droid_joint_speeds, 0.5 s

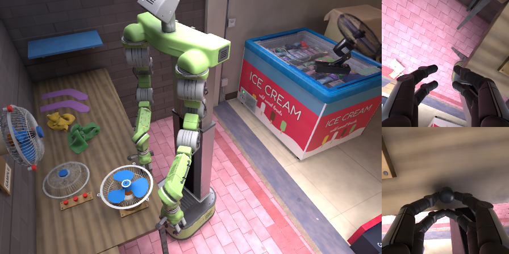R joints -49 -43 64 67 146 107 -51, 269 16 21, 0 0 -100, -41 -91 0, 23, tips 18 -17 147, 18 22 147, -18 5 142, -18 -6 142. L joints 35 -21 73 50 135 127 -162, 410 423 125, 0 -1 -100, 13 -99 0, 30, tips 18 23 147, 18 -23 147, -18 -23 146, -18 23 147. Torso joints 818. Base. Camera 717 860 1196, -51 -53 -68, -72 69 0

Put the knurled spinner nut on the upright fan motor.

[-0.04, -0.25, 0.65, 0.03, -0.35, 0.64, -1.12, 0.93, 0.000, 0.000, 0.000, 0.000, 0.000, 0.000, 0.000, 0.000, 0.000, 0.000, 0.000, 0.000, 0.00, 0.00, 0.00, 0.00, 0.00, 0.00, 0.00, 0.76, 0.000, 0.000, 0.000, 0.000, 0.000, 0.000, 0.000, 0.000, 0.000, 0.000, 0.000, 0.000, 0.000, 0.000, 0.000, 0.000]
